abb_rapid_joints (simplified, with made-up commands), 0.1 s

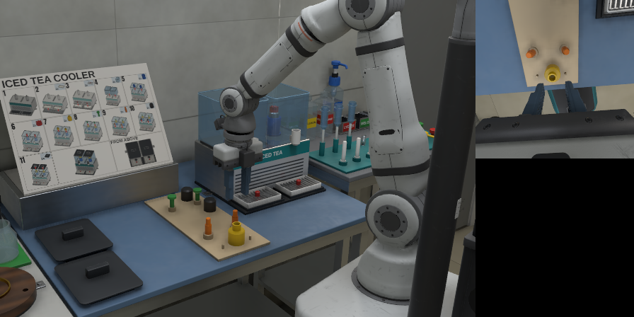R joints -8 10 125 0 45 19, 453 52 137, 1 0 -100, -18 -98 0, 34. Torso joints 387. Camera -405 960 691, 64 -68 -35, -72 -69 2
MoveAbsJ [-7.7,9.9,124.9,-0.3,44.9,18.6], v10, fine, tool0;
g_MoveTo 33.8;
Set_torso [386.9];

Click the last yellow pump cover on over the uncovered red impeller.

MoveAbsJ [-8.8,12.8,127.9,0.0,39.0,19.4], v300, fine, tool0;
